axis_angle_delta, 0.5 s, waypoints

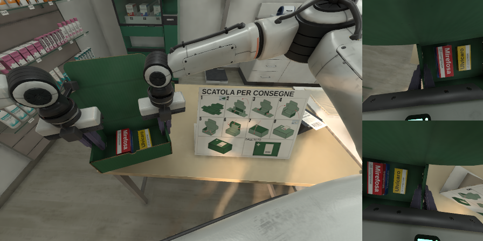R 458 -56 957, 11 0 -99, 1 -100 0, 9. L 457 179 958, 11 0 -99, 0 -100 0, 9. Base. Head -17 48. Camera 144 -23 1359, 64 -19 -74, -29 -96 0

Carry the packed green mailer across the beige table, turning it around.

right position: 6.3 -0.8 -3.4; rotation: 0.36 0.90 0.25 0.1; gripper: 0.0
left position: 6.3 -0.9 -3.5; rotation: 0.02 0.97 -0.26 0.1; gripper: 0.0
base: 0.1 0.0 0.0
head: 0.1 -0.1
